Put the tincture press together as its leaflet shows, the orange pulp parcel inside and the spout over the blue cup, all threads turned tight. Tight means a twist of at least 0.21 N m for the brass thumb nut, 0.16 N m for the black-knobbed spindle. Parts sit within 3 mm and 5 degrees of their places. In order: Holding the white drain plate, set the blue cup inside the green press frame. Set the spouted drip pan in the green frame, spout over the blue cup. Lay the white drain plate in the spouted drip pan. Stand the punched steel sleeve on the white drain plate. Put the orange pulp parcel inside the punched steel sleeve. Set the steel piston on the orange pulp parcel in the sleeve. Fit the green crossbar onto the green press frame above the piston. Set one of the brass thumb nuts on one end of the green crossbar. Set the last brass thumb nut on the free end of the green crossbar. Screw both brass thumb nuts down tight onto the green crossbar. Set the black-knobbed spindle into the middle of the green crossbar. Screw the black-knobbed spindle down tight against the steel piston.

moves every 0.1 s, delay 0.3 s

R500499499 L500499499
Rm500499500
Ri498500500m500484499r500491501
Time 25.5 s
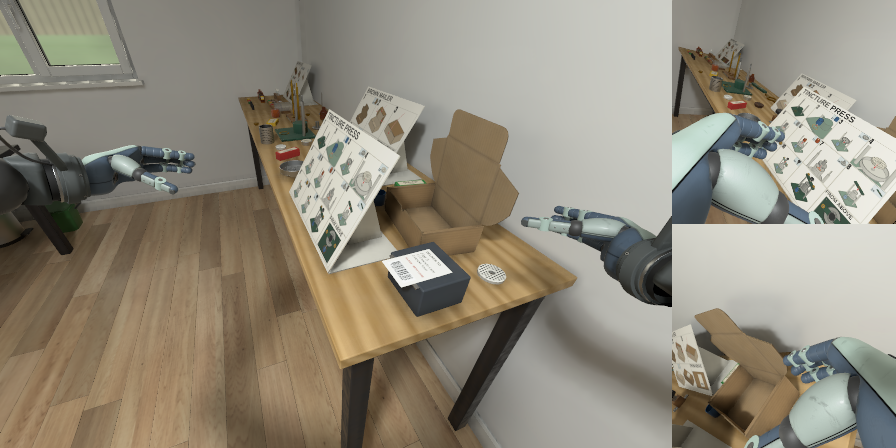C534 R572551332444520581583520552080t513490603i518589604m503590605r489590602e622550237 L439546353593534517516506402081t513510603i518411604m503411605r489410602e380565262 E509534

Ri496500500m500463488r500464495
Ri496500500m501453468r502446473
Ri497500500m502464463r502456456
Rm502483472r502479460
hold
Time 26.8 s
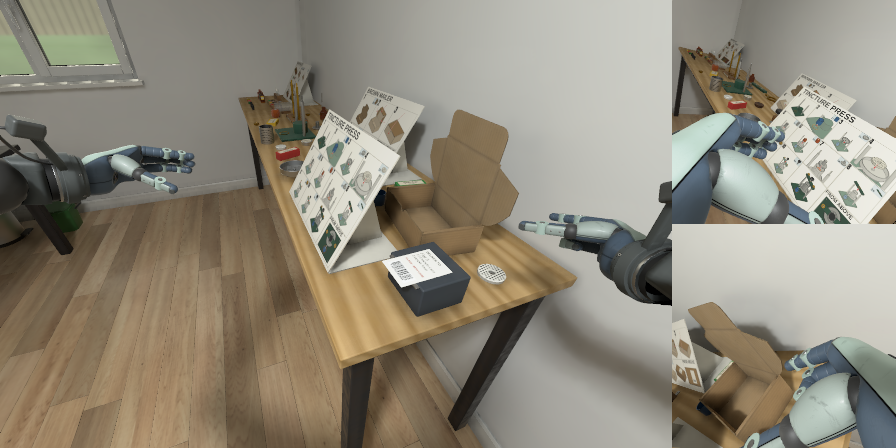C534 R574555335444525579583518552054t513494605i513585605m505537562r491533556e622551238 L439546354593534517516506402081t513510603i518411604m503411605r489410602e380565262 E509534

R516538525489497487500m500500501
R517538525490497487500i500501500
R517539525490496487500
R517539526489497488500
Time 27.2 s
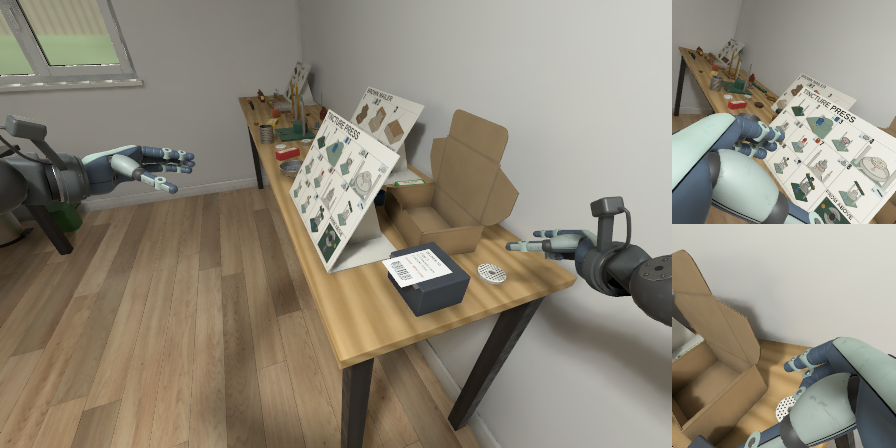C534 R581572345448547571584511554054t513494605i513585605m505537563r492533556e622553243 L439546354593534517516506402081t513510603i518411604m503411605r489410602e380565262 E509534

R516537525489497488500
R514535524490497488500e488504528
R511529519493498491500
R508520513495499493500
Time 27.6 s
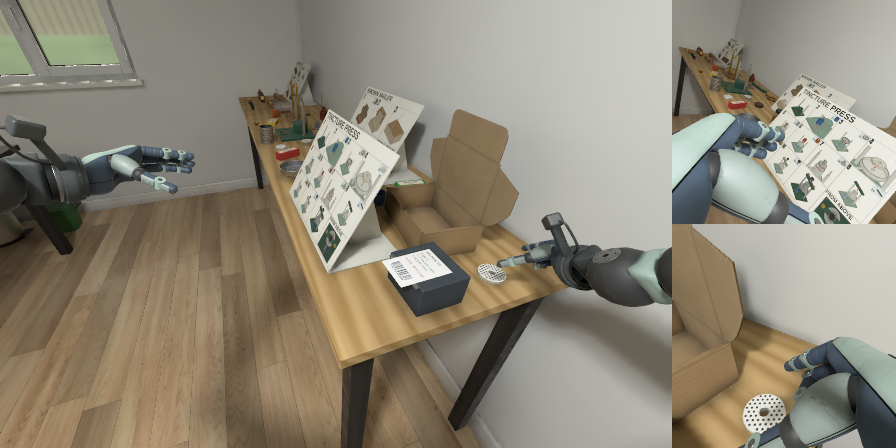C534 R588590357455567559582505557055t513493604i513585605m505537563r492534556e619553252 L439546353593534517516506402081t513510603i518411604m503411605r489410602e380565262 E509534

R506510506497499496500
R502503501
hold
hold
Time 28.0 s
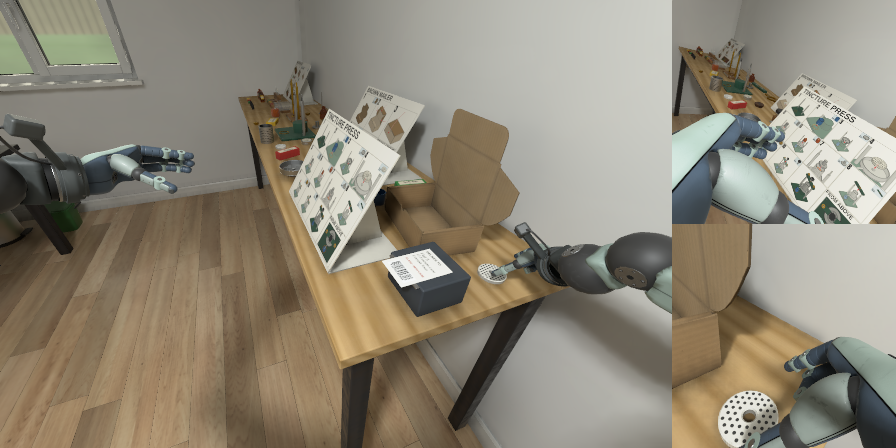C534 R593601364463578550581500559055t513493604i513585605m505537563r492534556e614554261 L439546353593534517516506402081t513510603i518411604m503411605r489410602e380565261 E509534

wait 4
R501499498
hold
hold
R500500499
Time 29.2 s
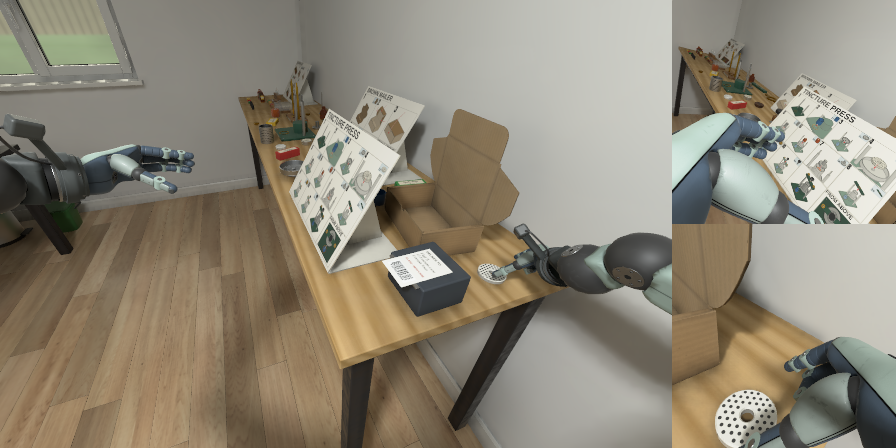C534 R593602364463579550580500559055t513493604i513585605m505537563r492534556e614555262 L439546353593534517516506402081t513510603i518411604m503411605r489410602e380565262 E509534

R496513505t500504499i500500498m500500501
R497510504t500505499i500497499m500500501r500500501
R498505501t500508499i500492499 L501499498
Rt500510500i500490500
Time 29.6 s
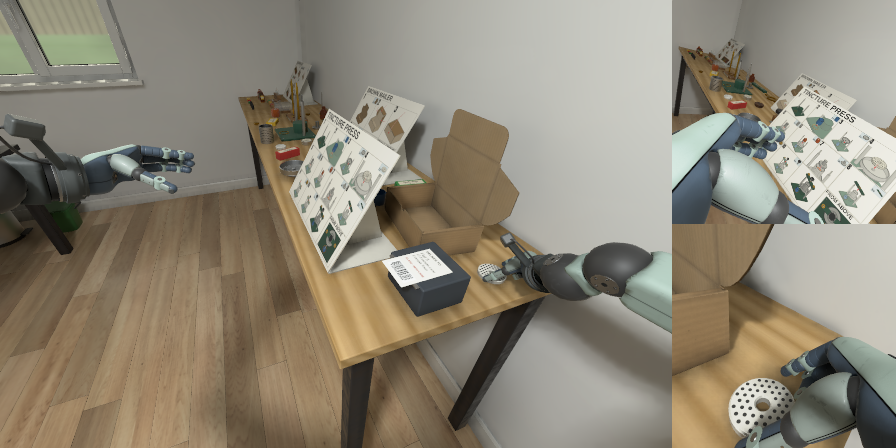C534 R591609367463579550580500559046t513499606i513579606m505537561r492534555e613556265 L439546353593534517516506402081t513510603i518411604m503411605r489410602e380565261 E509534

Rt500510500i500489500
Rt499500500i500498500
Rt500504500i500495500m500500499r500500499
Rt500509500i500490500m500500497r500500497
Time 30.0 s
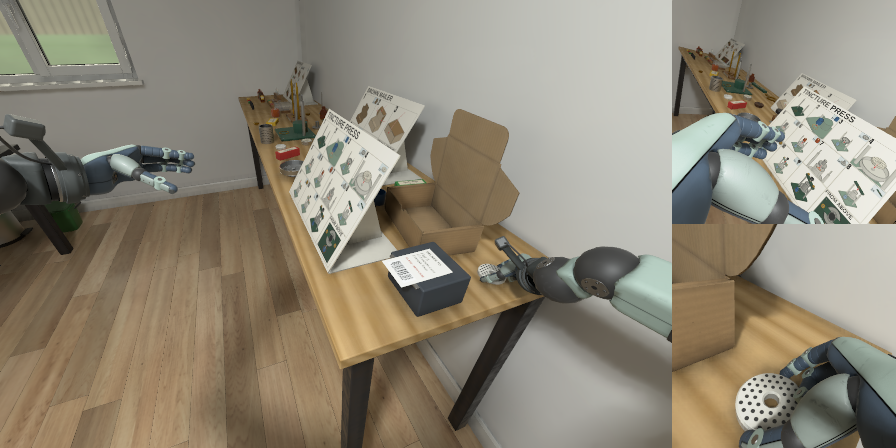C534 R590611368463579550580500559036t513505605i513573605m505537562r492534556e612557267 L439546353593534517516506402081t513510603i518411604m503411605r489410602e380565261 E509534

Rt501512500i501489500
R500497499t501512499i501488499m500500497 L500497499
R500493499m500500497r500500498e499494503 L500493499e500493501
R500488499r500500498e499488503 L501488498e500487500
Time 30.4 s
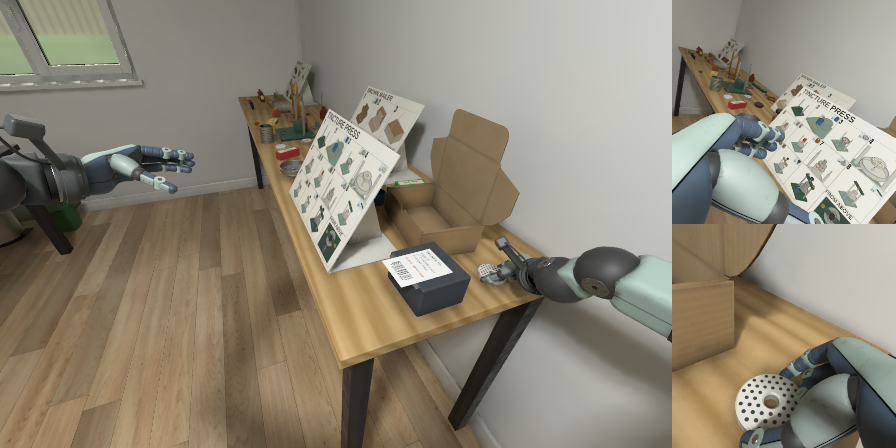C534 R590611368463579550580500559036t513505605i512572605m505537561r492534554e612557267 L439546353593534517516506402081t513510603i518411604m503411605r489410602e380565261 E509534

R501484499m500500497r500500498e499484502 L501484498e500483500
R501481499e499482502 L500480498e501480501
R500476499m500500497r500500498e498479502 L500476499e501477502
R500474499e498478501 L501474499e502476502
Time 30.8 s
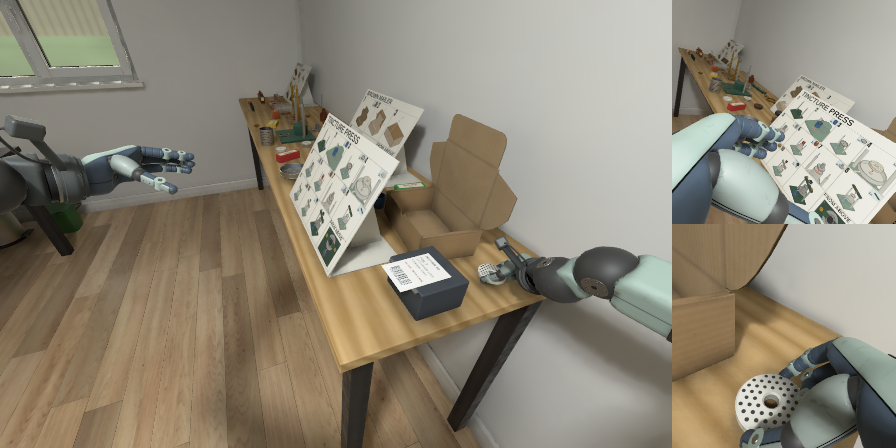C534 R590611368463579550580500559036t513505604i513571605m505537557r492534551e612558267 L439546353593534517516506401081t513510603i518411604m503411605r489410602e380566261 E509534

R500477499e498480501 L501477499e501478502
R501481499m500501498r500501498e499482502 L500481499e500481501
R501482499e499482502 L500481499e500481500
R500481499e499483502 L500481498e500481500
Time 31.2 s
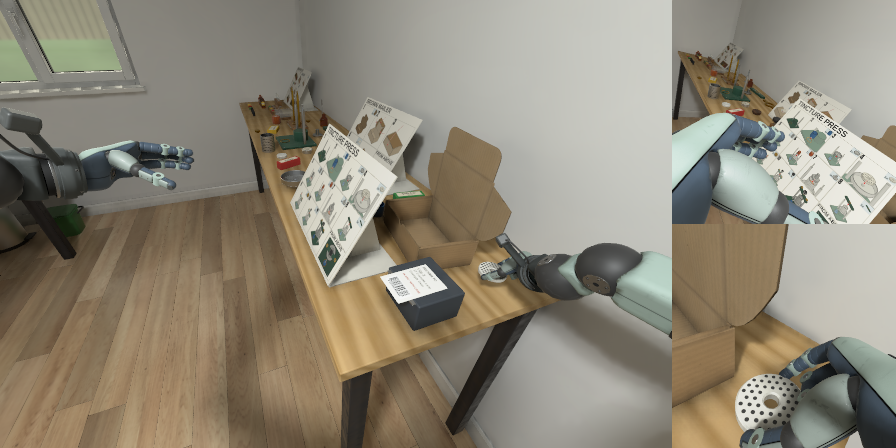C534 R590609368463579550580500559036t513505604i513571605m505537554r492534549e612558267 L439544353593534517516506401081t513510603i518411604m503411605r489410602e380565262 E509534

R500481498e499483502 L501481498e500481501
R501480498r500501499e499481502 L501480498e500480501
R501480499e499480502 L500479499e500479501
R500479499e499480502 L500478499e500478501
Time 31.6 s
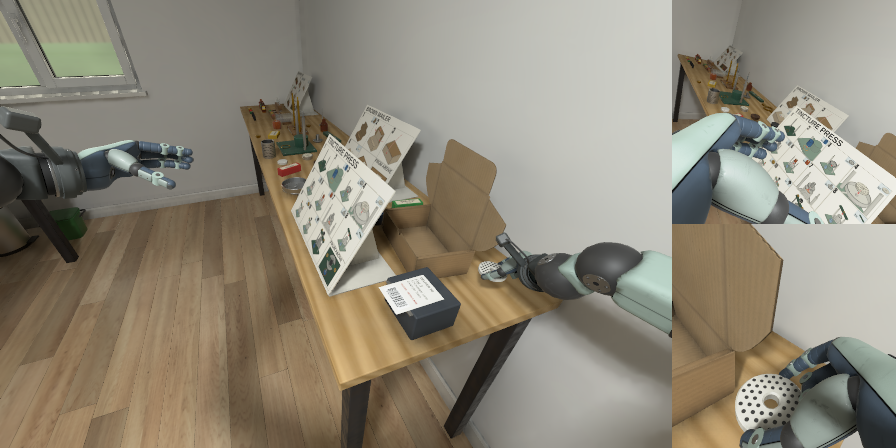C534 R590609368463579550580500559036t513505604i513571605m505538553r492535548e612558267 L439544353593534517516506401081t513510603i518411604m503411605r489410602e380565262 E509534

R500478499e499480502 L500478499e500478501
R500477499e499479502 L501477498e501478501
R501478498e499479502 L501479498e500479501
R501479498e499479502 L501479498e500478501
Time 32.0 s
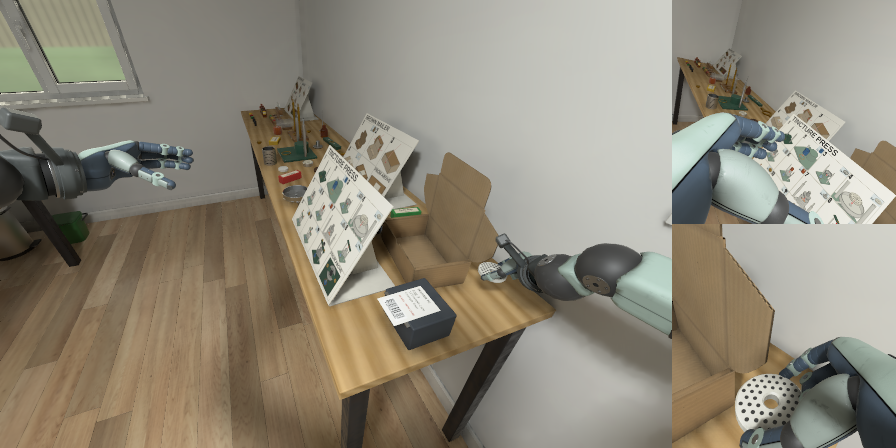C534 R590609368463579550580500559036t513505604i513571605m505538553r492536547e612558267 L439544353593534517516506402081t513510603i518411604m503411605r489410602e380565262 E509534

R500478499e499479502 L500478499e500477500
R500478499e498479502 L501478499e501477501
R501480499e498481502 L501480499e501480501
R501482499e499483502 L500481498e500482501
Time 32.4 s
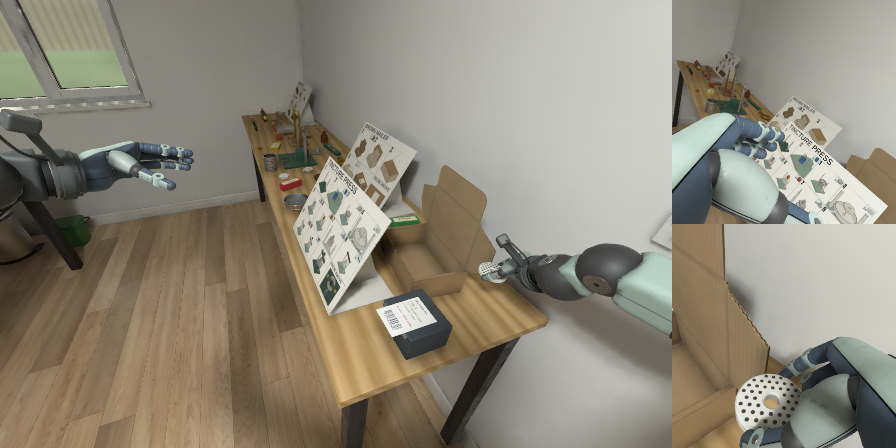C534 R590609368463579550580500559036t513505604i513571605m505538553r492536547e612558267 L439544353593534517516506402081t513510603i518411604m503411605r489410602e380565262 E509534

R500480498e499482502 L500480498e500480501
R500480498e499481502 L501480498e500480501
R500480498e499481502 L501480498e500479501
R501480499e499480502 L500479499e500479501
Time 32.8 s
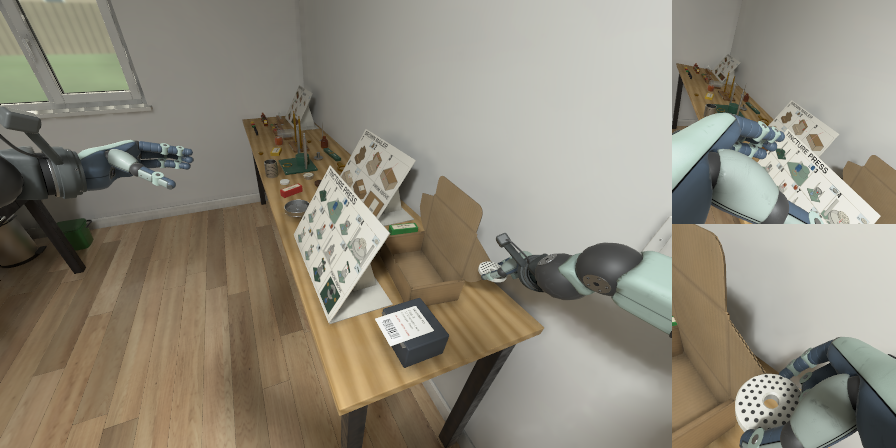C534 R590609368463579550580500559036t513505604i513571605m505538553r492536547e612558267 L439544353593534517516506402081t513510603i518411604m503411605r489410602e380565262 E509534

R501478499e498479502 L500478499e501478501
R500480499e498482502 L501481498e500480501
R500483498e499484503 L501483498e500482500
R501487498e500485503 L500486498e499484500
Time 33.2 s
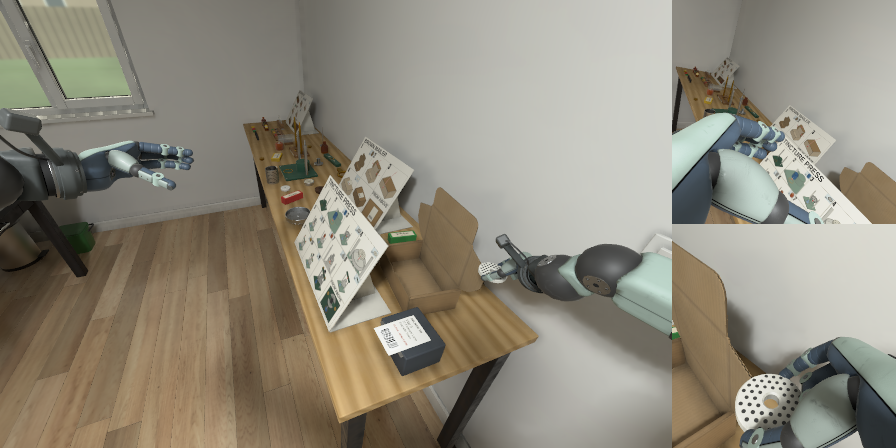C534 R590609368463579550580500559036t513505604i513571605m505538553r492536547e612558267 L439544353593534517516506402081t513510603i518411604m503411605r489410602e380565262 E509534

R501491499e499489503 L500490498e499488500
R500495499
L501498499
hold
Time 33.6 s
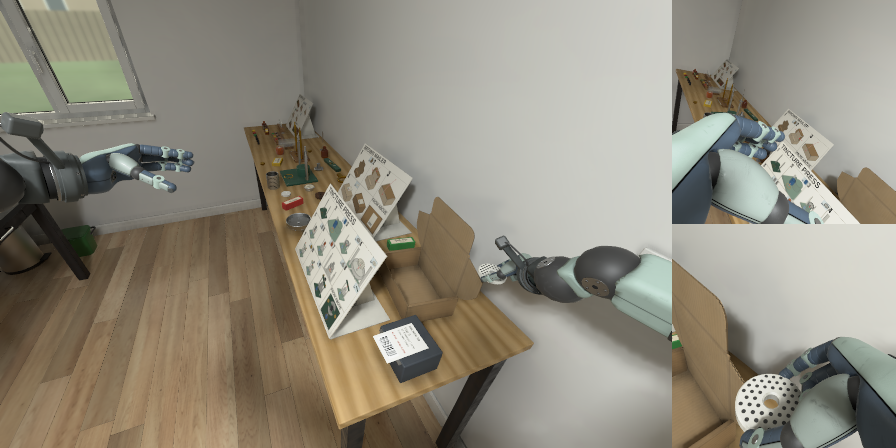C534 R590611368463579550580500559036t513505604i513571605m505538553r492536547e612558267 L439546353593534517516506402081t513510603i518411604m503411605r489410602e380566261 E509534

hold
hold
E498505
E489526
E477553
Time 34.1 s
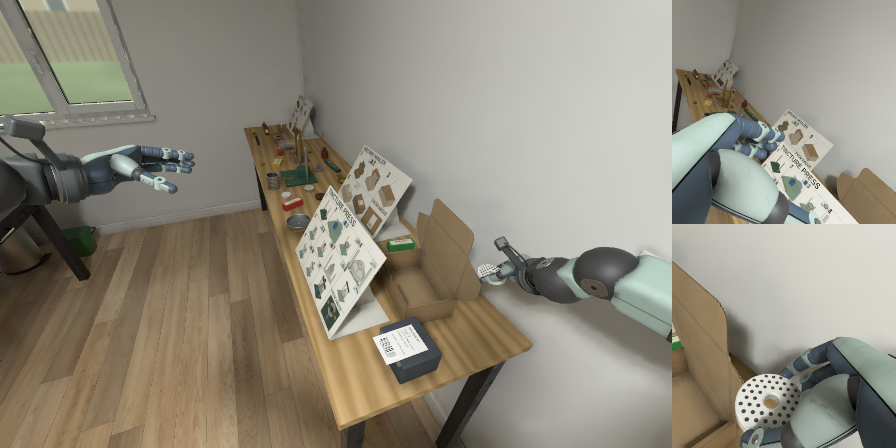C534 R590611368463579550580500559036t513505604i513571605m505538553r492536547e612557267 L439546353593534517516506402081t513510603i518411604m503411605r489410602e380565261 E509534

E468573
E468571
E478549
hold
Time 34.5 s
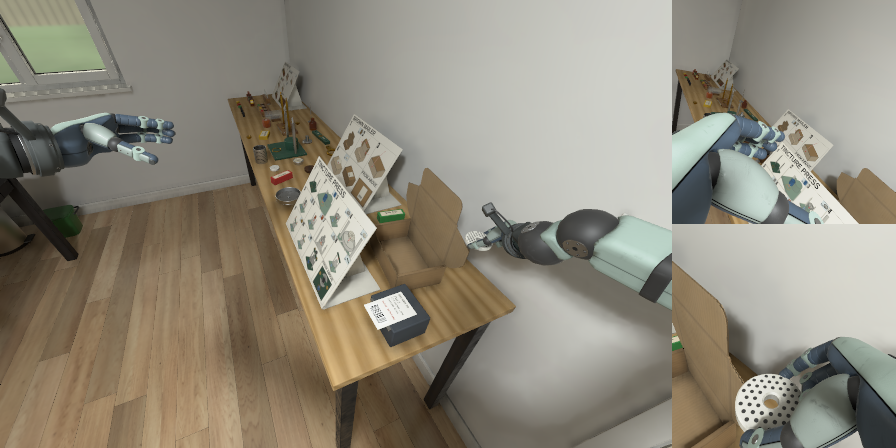C542 R582608374461579548577500564036t513505604i513571605m505538553r492536547e610555274 L432543351591534523522506403081t513510603i518411604m503411605r489410602e378562255 E506542

hold
hold
hold
hold
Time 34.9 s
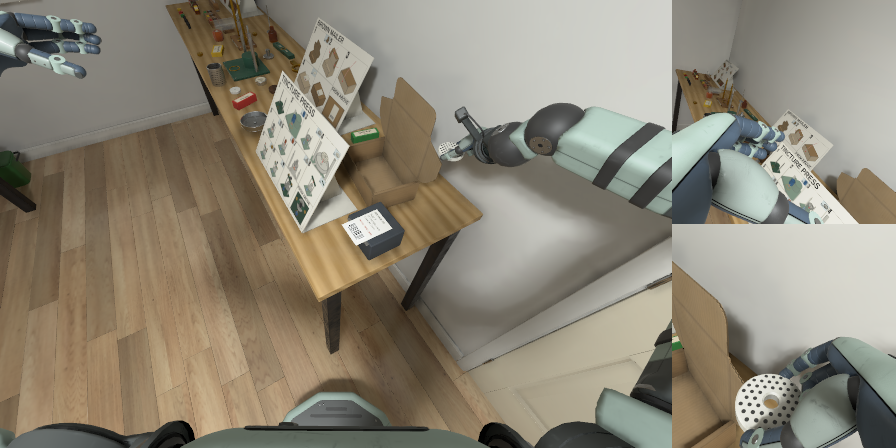C554 R568604383456579544571500571036t513505604i513571605m505538553r492536547e605551287 L421539346589534531531506405081t513510603i518411604m503411605r489410602e376558246 E500554

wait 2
B501502498
B502505496
B503509492
B503513489
R499499499 B505517486
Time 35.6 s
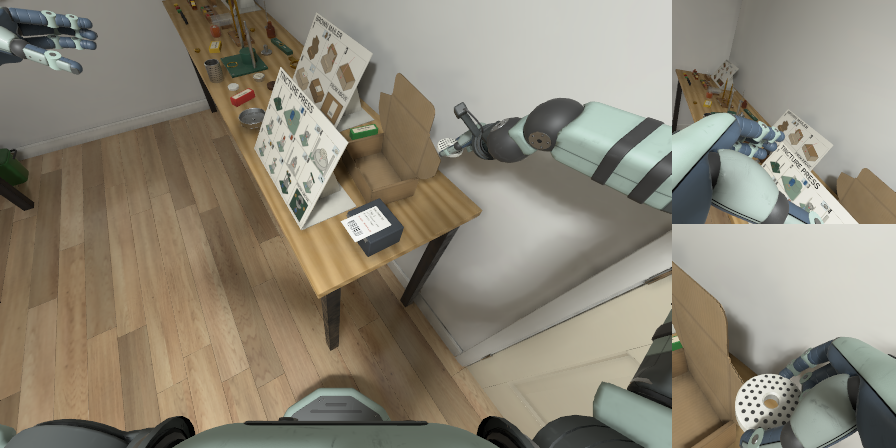C554 R567604384456579544570500571036t513505604i513571605m505538553r492536547e605551287 L421539346589534531531506405081t513510603i518411604m503411605r489410602e376558246 E500554

L498500498 B506520483
B507523480
B508527477
B510531474
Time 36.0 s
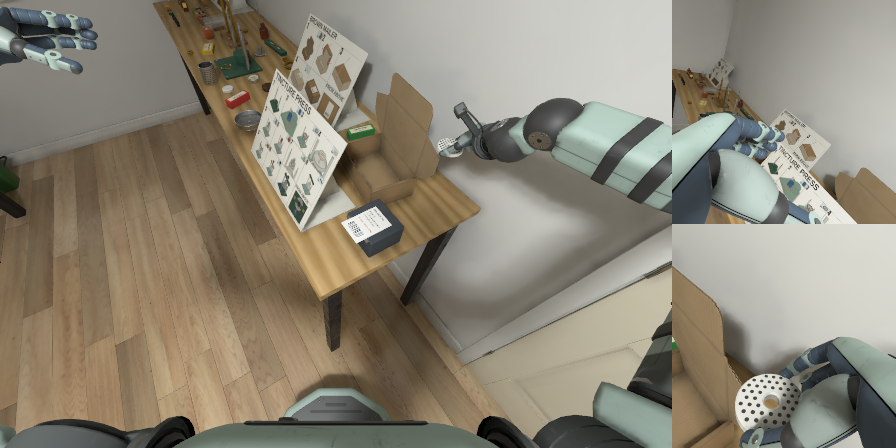C554 R567604384456579544570500571036t513505604i513571605m505538553r492536547e604551287 L421539346589534531531506405081t513510603i518411604m503411605r489410602e376558246 E500554

B511534472
B512536469
B513539466
B514542464
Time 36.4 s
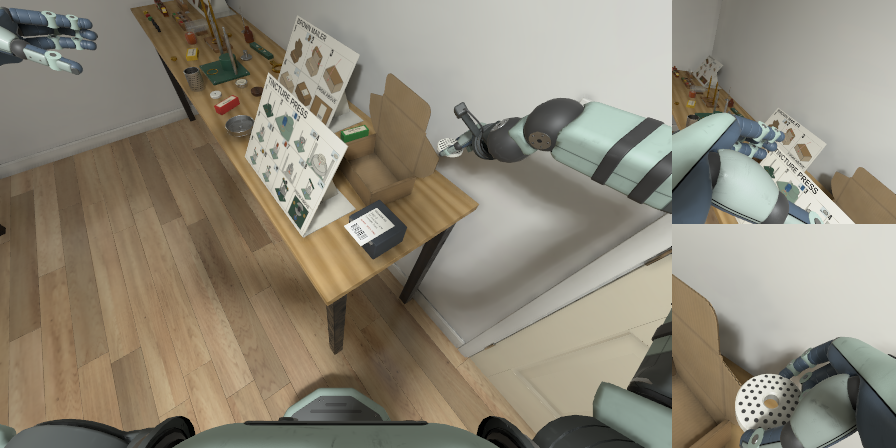C554 R567604384456579544570500571036t513505604i513571605m505538553r492536547e604551287 L421539346589534531531506405081t513510603i518411604m503411605r489410602e376558247 E500554

B515545461
B516548459
B517551457
B517553455
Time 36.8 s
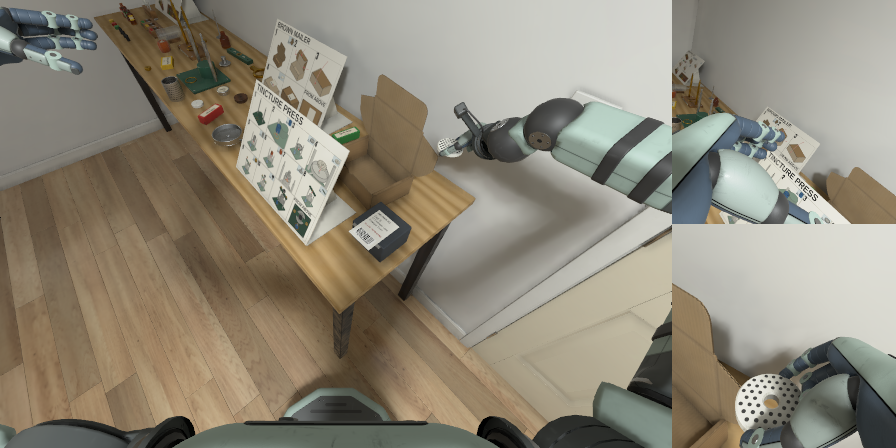C554 R567604384456579544570500571036t513505604i513571605m505538553r492536547e604551287 L421539346589534531531506405081t513510603i518411604m503411605r489410602e376558246 E500554

B518555453
B520557451
B520558450
B521560448
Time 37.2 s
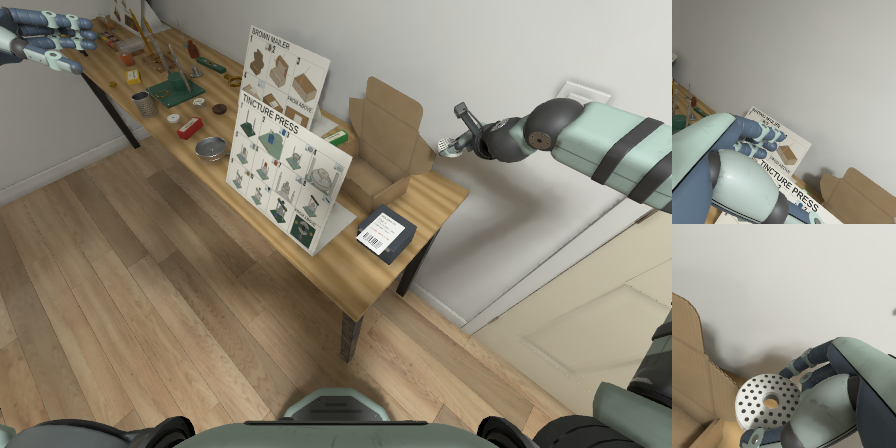C554 R568604384456579544570500571036t513505604i513571605m505538553r492536547e605551287 L421539346589534531531506405081t513510603i518411604m503411605r489410602e376558246 E500554

B521562446
B522563445
B522564445
B523565444
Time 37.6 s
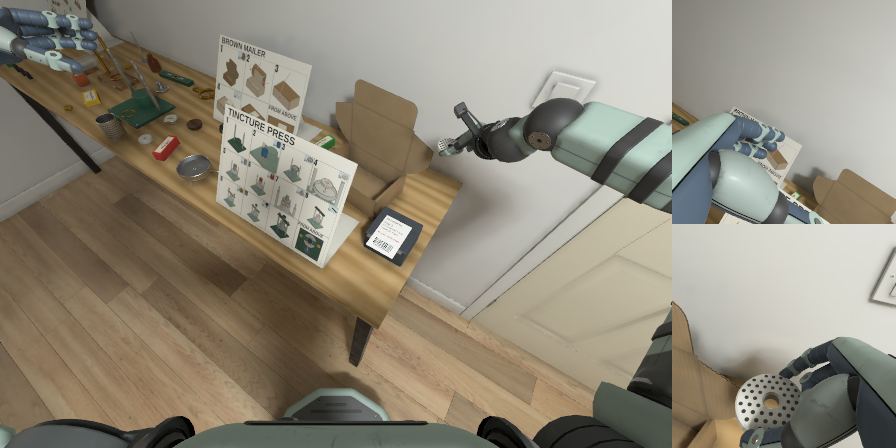C554 R567604384456579544570500571036t513505604i513571605m505538553r492536547e605551288 L421539346589534531531506405081t513510603i518411604m503411605r489410602e376558247 E500554

B523566443
B523567442
B523566443
B524566443
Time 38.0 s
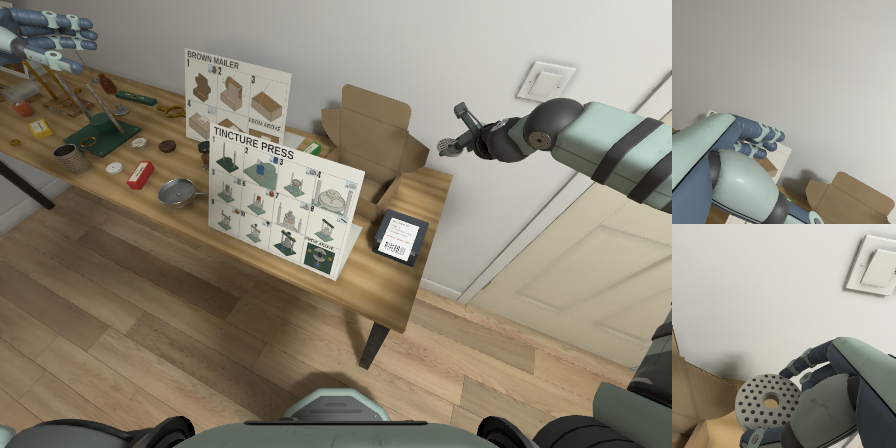C554 R568604384456579544570500571036t513505604i513571605m505538553r492536547e605551288 L421539346589534531531506405081t513510603i518411604m503411605r489410602e376558247 E500554

B524567443
B523567442
B523566443
B522565444
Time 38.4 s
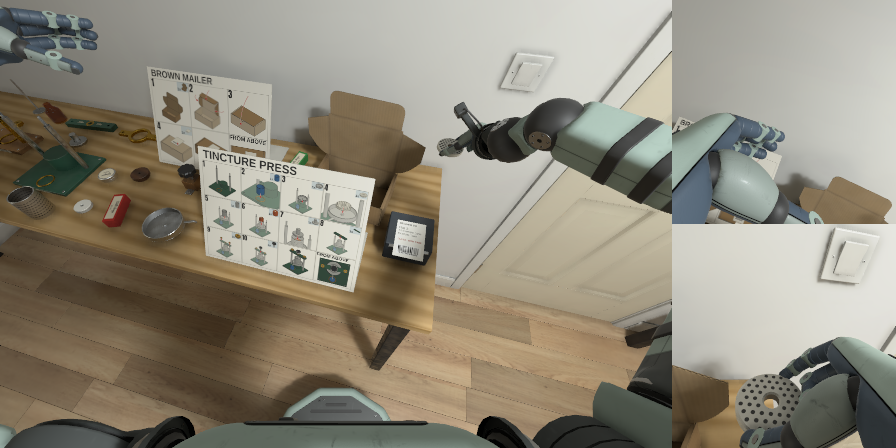C554 R568604384456579544570500571036t513505604i513571605m505538553r492536547e605551288 L421539346589533531531506405081t513510603i518411604m503411605r489410602e377558247 E500554

B522564445
B522563446
B522562447
B521560448
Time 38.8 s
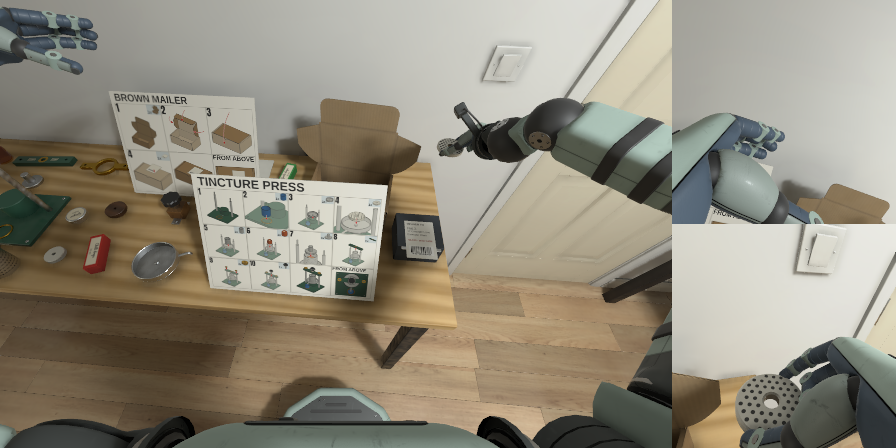C554 R568604384456579544570500571036t513505604i513571605m505538553r492536547e605551287 L421539346589534531531506405081t513510603i518411604m503411605r489410602e377558247 E500554

B520559449
B519557451
B519555452
B518553454
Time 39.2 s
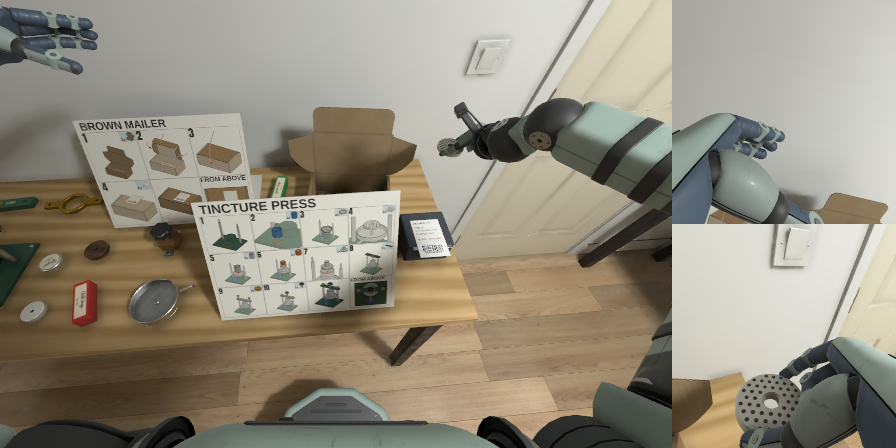C554 R568604384456579544570500571036t513505604i513571605m505538553r492536547e605551287 L421539346589534531531506405081t513510603i518411604m503411605r489410602e376558247 E500554

B517550457
B516548459
B515545461
B514543463
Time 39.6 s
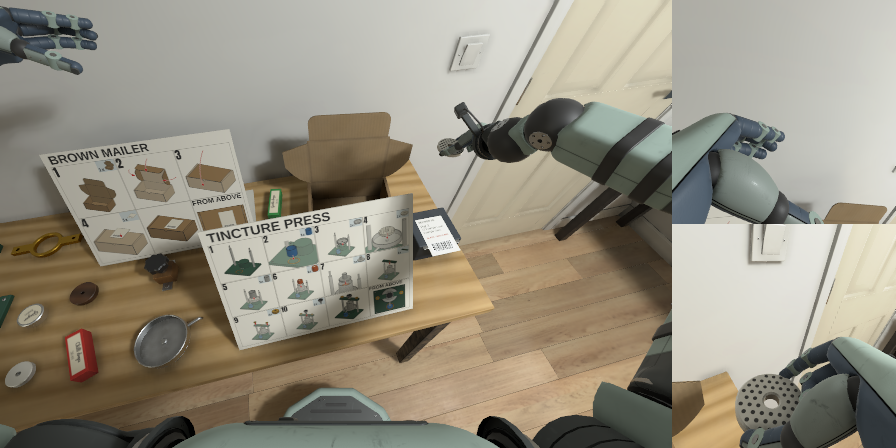C554 R568604384456579544570500571036t513505604i513571605m505538553r492536547e605551287 L421539346589533531531506405081t513510603i518411604m503411605r489410602e377558246 E500554

B513540466
B512537468
B511534471
B509531474
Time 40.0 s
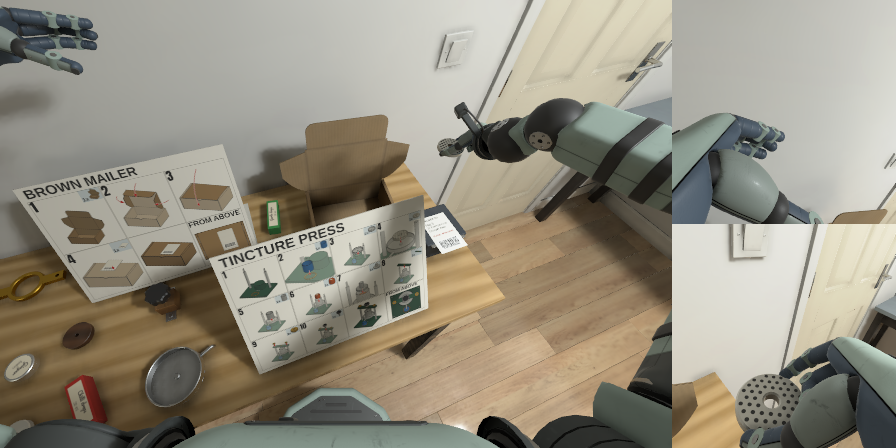C554 R568604384456579544570500571036t513505604i513571605m505538553r492536547e605551287 L421539346589534531531506405081t513510603i518411604m503411605r489410602e377558246 E500554

B508527477
B507523480
B507520483
B505517486
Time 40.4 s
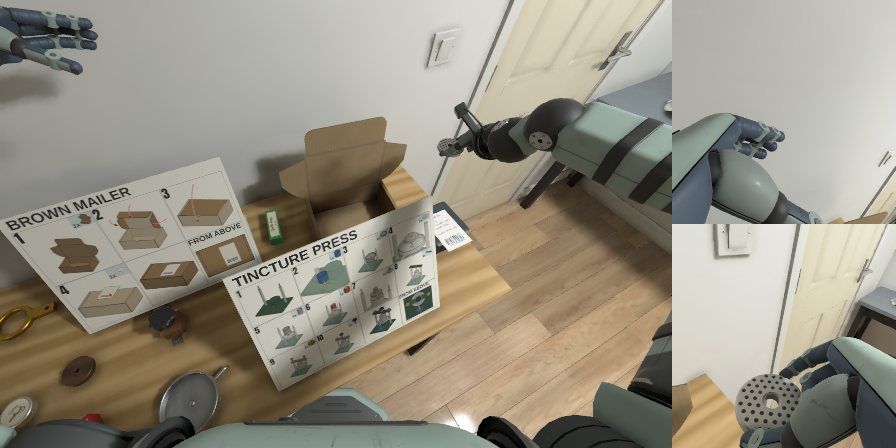C554 R568604383456579544570500571036t513505604i513571605m505538553r492536547e605551287 L421539346589534531531506405081t513510603i518411604m503411605r489410602e377558246 E500554

B504513489
B503509492
B502505495
hold
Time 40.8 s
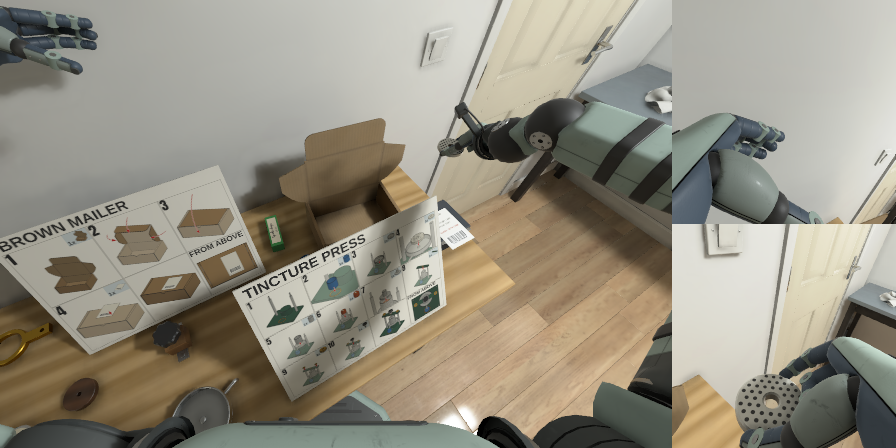C554 R568604383456579544570500571036t513505604i513571605m505538553r492536547e605551287 L421539346589534531531506405081t513510603i518411604m503411605r489410602e376558246 E500554

hold
hold
hold
hold
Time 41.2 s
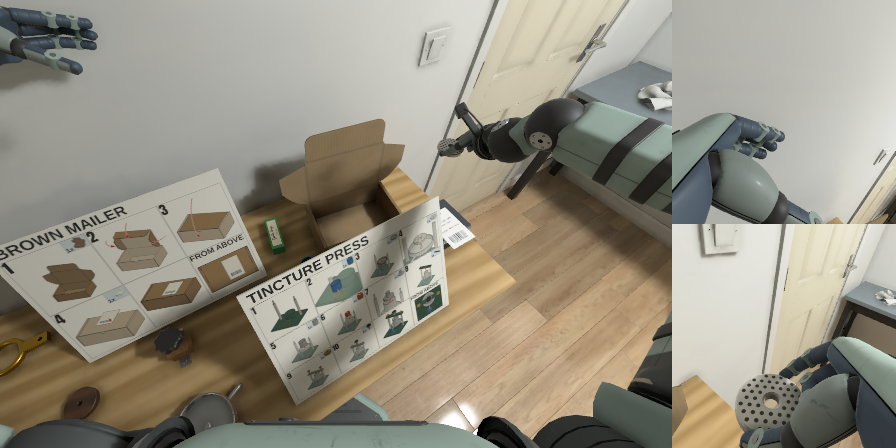C554 R568604383456579544570500571036t513505604i513571605m505538553r492536547e605551287 L421539346589534531531506405081t513510603i518411604m503411605r489410602e377558246 E500554

hold
hold
Li501500500r500509501
Lm501500500r500536496
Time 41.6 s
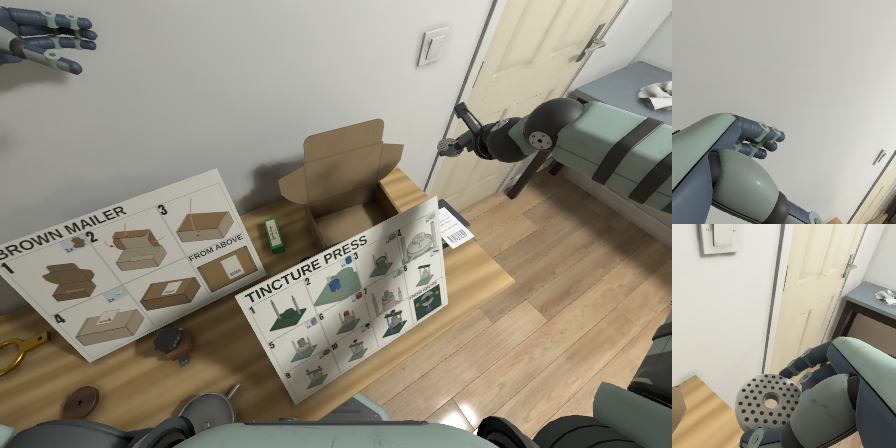C554 R568604384456579544570500571036t513505604i513571605m505538553r492536547e605551287 L421539346589534531531506405081t513510603i518411604m503411605r489410602e376558246 E500554

Li502500500m502500500r502554473
Lr502545457
Lr502522462
Lr501504480
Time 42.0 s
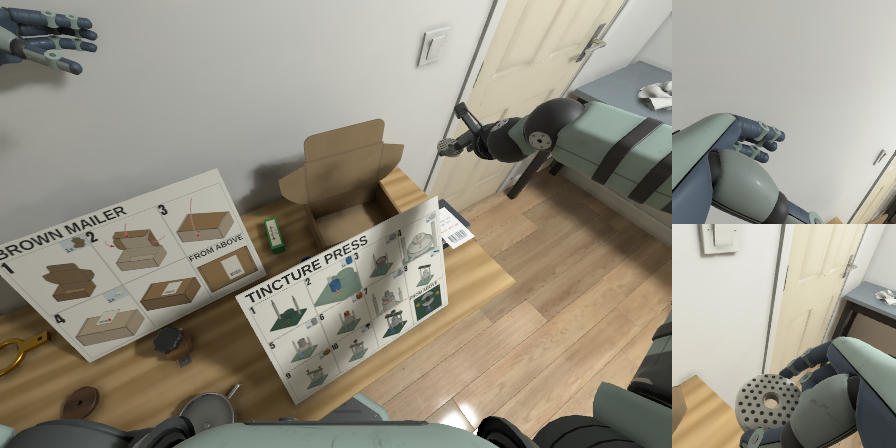C554 R568604384456579544570500571036t513505604i513571605m505538553r492536547e605551287 L421539346589534531531506405081t513510603i518411604m504411605r489422603e376558246 E500554

Lr500501493
Li500501501r500499495
L504506498500501501500t500497501i500506501m500504500
L507516497500502503500t500495501i500507501m500505500
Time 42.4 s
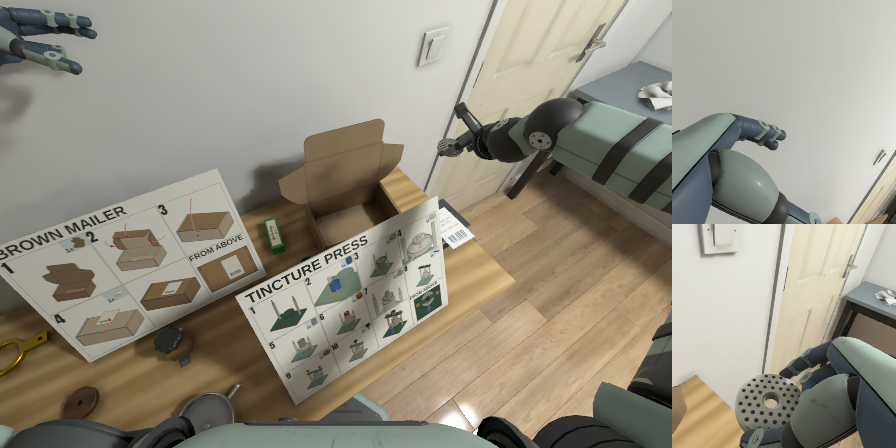C554 R568604384456579544570500571036t513505604i513571605m505538553r492536547e605551287 L421539346589534531531506405081t513511603i520411604m505411605r491467561e376558246 E500554

L511529496499503504500i500504500m500505500
L516539495499504506500t500496501i500499499m500505500
L518545495499505507500t500496500i500497498m500504500
L519548494499505507500i500497498m500503500
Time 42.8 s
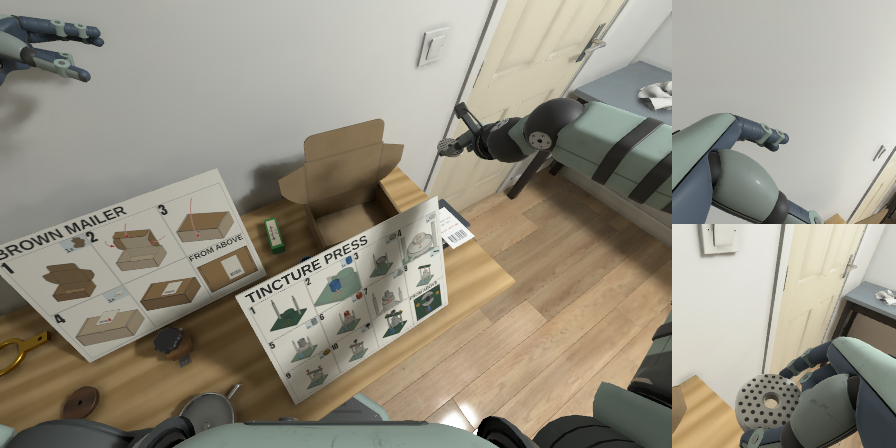C554 R568604384456579544570500571036t513505604i513571605m505538553r492536547e605551287 L422542346589535530530506405080t513508604i520418607m505414605r491466556e376559246 E500554

L519548494499505507500i501497498
L519548494498505507500i501497498
L519548494498506507500t500496501i500494499m500502500
L519548495499506507500t500485501i500499500m500508500r500500498
